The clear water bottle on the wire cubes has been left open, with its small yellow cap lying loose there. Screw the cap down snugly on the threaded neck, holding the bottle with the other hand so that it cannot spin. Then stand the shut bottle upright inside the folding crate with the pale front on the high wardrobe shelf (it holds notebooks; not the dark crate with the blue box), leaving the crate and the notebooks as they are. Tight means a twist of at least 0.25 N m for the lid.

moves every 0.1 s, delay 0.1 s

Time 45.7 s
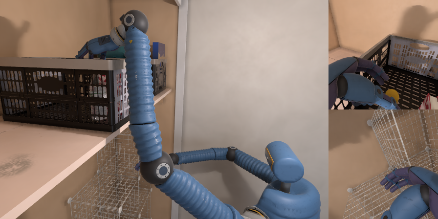C514 R466692567429538440435500576100t515484641i523599642m506599642r490600637e639677612 L436507455464568564587500549066t515499643i524418642m506418642r491469570e500590409

L516459486508499505500e521479505
L519458485508499505500
L521459484508499505500
L523460484509499506500
L524461484509498506500
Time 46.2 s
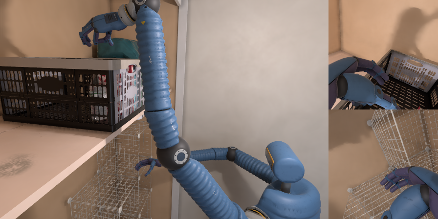C514 R466692567429537440435500576100t515484641i523599642m506599642r490600637e639677612 L444486448459555572587499550066t515499643i524418642m506418642r491469570e513577411

L527463484508498505500
L529464485507499505500
L527470487506499504500
L521478490504499503500
L512487494502499502500
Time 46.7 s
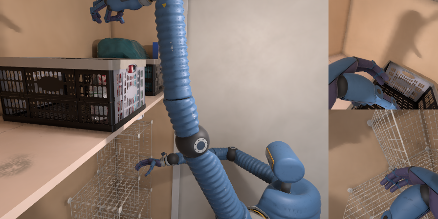C514 R466691567429537440435500576100t515484641i523599642m506599642r490600637e638677612 L456468441454542578586499551066t515499643i524418642m506418642r491469570e529566412

hold
hold
hold
hold
hold
